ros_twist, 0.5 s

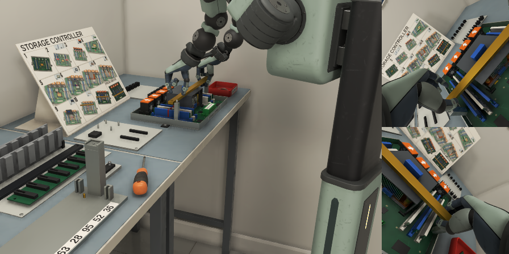R 530 -149 69, 1 2 -100, 96 27 1, 2, tips 13 31 104, 20 46 105, 5 45 105, -8 34 54. L 464 73 98, -1 0 -100, -96 -28 1, 19, tips 13 -17 104, 13 -62 105, 6 -37 62, -8 -34 55. Base. Camera -434 1052 481, 61 -71 -36, -75 -66 2

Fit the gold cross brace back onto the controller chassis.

right_twist: {linear: {x: 0.002, y: 0.000, z: -0.014}, angular: {x: 0.00, y: 0.00, z: 0.00}}
right_gripper: {position: 0.006}
right_thumb: {thumb_x: 0.000, thumb_y: -0.003, thumb_z: 0.000}
right_index: {index_x: 0.002, index_y: 0.007, index_z: 0.000}
right_middle: {middle_x: 0.000, middle_y: 0.009, middle_z: 0.002}
right_ring: {ring_x: 0.000, ring_y: 0.000, ring_z: 0.004}
left_twist: {linear: {x: 0.000, y: 0.000, z: 0.000}, angular: {x: 0.00, y: 0.00, z: 0.00}}
left_gripper: {position: 0.020}
left_thumb: {thumb_x: 0.000, thumb_y: 0.000, thumb_z: 0.000}
left_index: {index_x: 0.000, index_y: 0.000, index_z: 0.000}
left_middle: {middle_x: 0.000, middle_y: 0.000, middle_z: 0.000}
left_ring: {ring_x: 0.000, ring_y: 0.000, ring_z: 0.000}
cmd_vel: {linear: {x: 0.000, y: 0.000}, angular: {z: 0.000}}
